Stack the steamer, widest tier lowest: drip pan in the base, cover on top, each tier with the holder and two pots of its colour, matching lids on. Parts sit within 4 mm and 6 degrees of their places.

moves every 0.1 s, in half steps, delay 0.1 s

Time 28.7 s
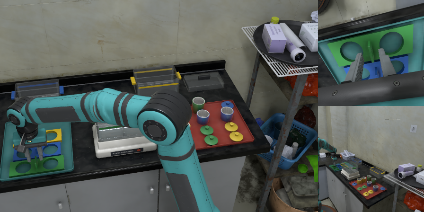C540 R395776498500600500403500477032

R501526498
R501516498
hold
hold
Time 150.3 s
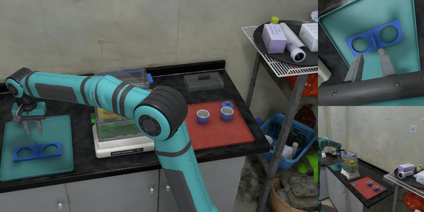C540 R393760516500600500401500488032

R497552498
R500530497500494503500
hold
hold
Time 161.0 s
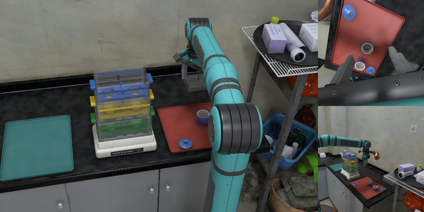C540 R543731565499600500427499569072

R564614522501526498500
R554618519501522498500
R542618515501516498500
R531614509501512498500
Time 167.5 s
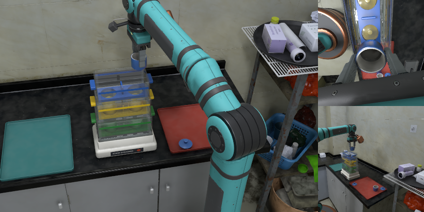C540 R489692541500600500463500593055

R498514496
hold
hold
R501498498
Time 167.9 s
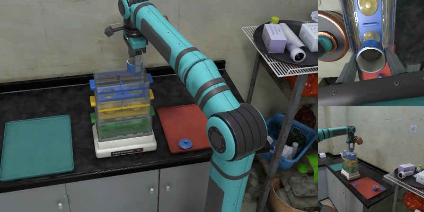C540 R487696540500600500463500593055

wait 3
R502496497
hold
hold
R502510497
R502526497
R502548497
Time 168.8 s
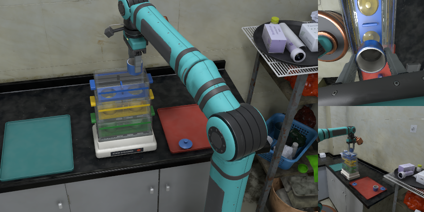C540 R487697540500600500463500593055

R502564497
R501572498
R502570497
R502560497
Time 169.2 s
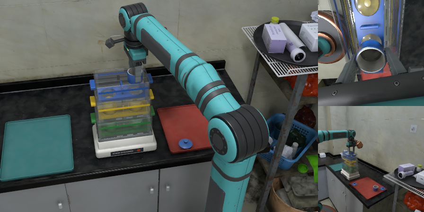C540 R487708540500600499463500593055

R502550497
R501536498
R501528498
R501518498
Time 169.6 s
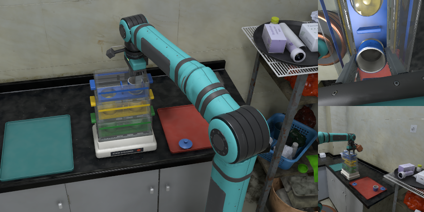C540 R487717540500600500463500593055

R502512497
R502506497
hold
hold
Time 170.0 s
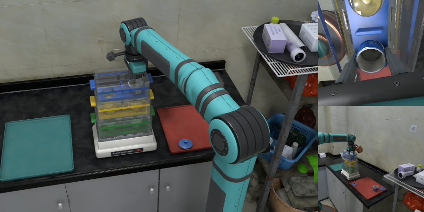C540 R487720540500600500463500593055

R501500498500500500510
R501500498500500500509
hold
hold
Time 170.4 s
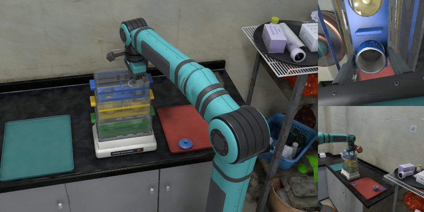C540 R487720540500600500463500593064

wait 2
R502476497
R502452497
R502416497
R508394499
R535394510500496500500
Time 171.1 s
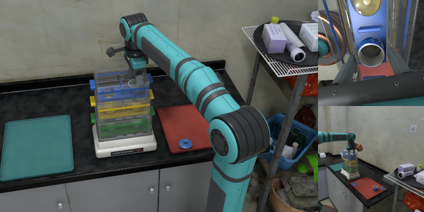C540 R487713540500600500463500593064

R567414521500492500508
R598458533500488500500
R615500538500486500500
R621532540501486498500
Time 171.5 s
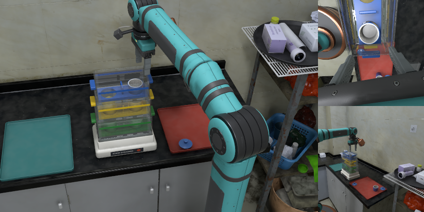C540 R496699544499600500460500591072

R621550540501486498500
R616562539501486498500
R615568541501486498500
R614570539501486498500
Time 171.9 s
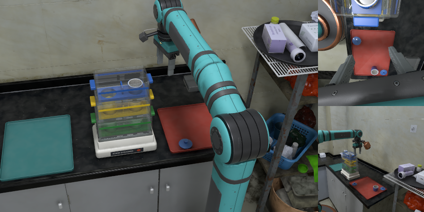C540 R516706551499600500452500588072

R615572538501488498500
R613572537501488498500
R613572537501486498500
R612572538501486498500
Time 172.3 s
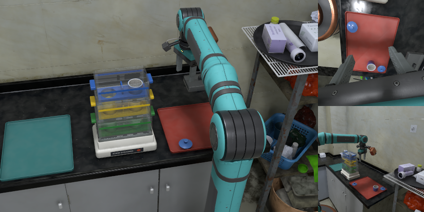C540 R536718558499600500445500584072

R612572538501486498500
R612574538501488498500
R610578537501488498500
R606582536501488498500
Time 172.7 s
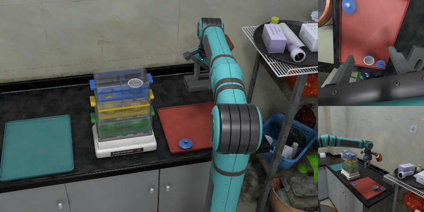C540 R555731565499600500438500579072

R602588535501488498500
R594594532501488498500
R586600529500488497500
R570608524498490499500
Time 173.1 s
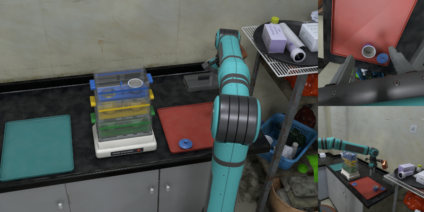C540 R573746572499600500433499574072

R555608520
R534592511501496498500
R519570505
R508540499
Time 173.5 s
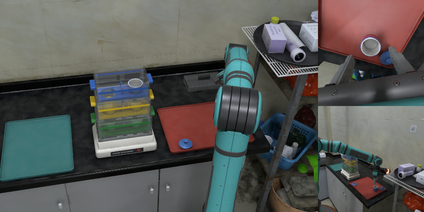C540 R583764576499600499429500571072

hold
hold
R498498499
hold
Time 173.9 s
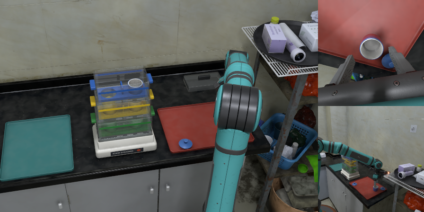C540 R584769576500600500429500570072

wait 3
R498498499
hold
hold
R498510499
R498524499
R498538499
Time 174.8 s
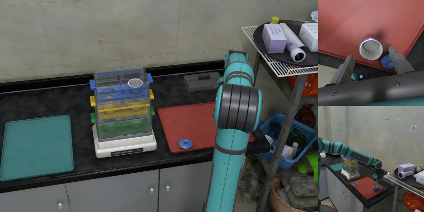C540 R584771576500600500429500570072

R500542497
R500540497
R500532497
R498524499
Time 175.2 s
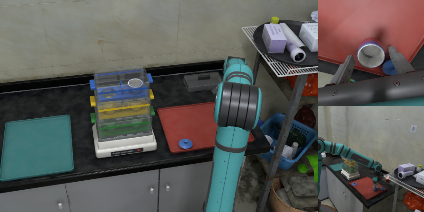C540 R584778576500600500429500570072

R498516499
hold
R501502498
hold
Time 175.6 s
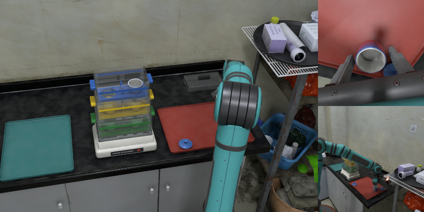C540 R584781576500600500429500570072

R501498498500500500460
R498498499500500500460
R498498499500500500460
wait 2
R500496500500500500460
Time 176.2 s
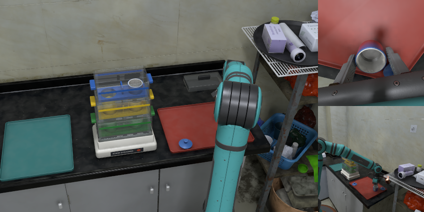C540 R584781576500600500429500570055

R500496500500500500490
R501496498500500500490
R500498497502500501490
hold
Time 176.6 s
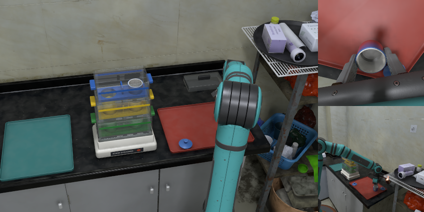C540 R584781576500600500429500570054

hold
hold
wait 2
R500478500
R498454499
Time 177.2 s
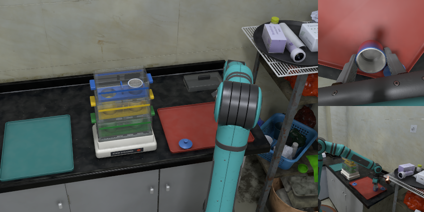C540 R584781576500600500429500570054

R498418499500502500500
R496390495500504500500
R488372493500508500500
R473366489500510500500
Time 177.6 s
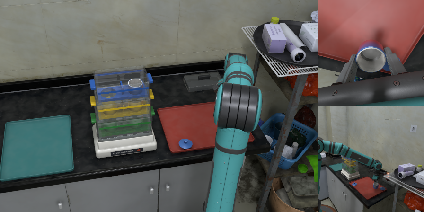C540 R584770576500600500430499571055

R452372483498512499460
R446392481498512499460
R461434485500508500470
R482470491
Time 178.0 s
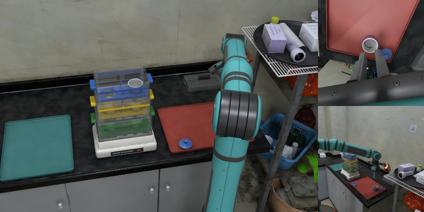C540 R577748574500600500435500576008

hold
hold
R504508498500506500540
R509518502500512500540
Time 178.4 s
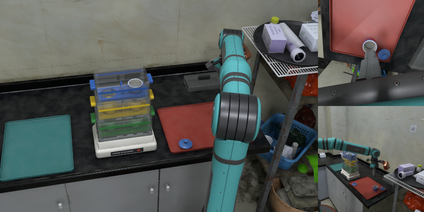C540 R575744573500600500436500577000

R516536505500524500540
R522550507500532500540
R527562508500540500500
R528568509500542500500
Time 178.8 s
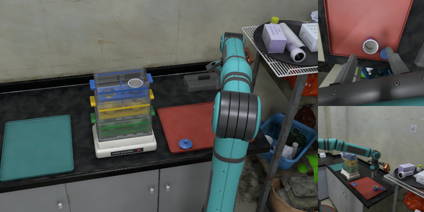C540 R577750574500600500446500584071

R528572509500540500500
R527574508500536500500
R518564503500526500500
R509548502
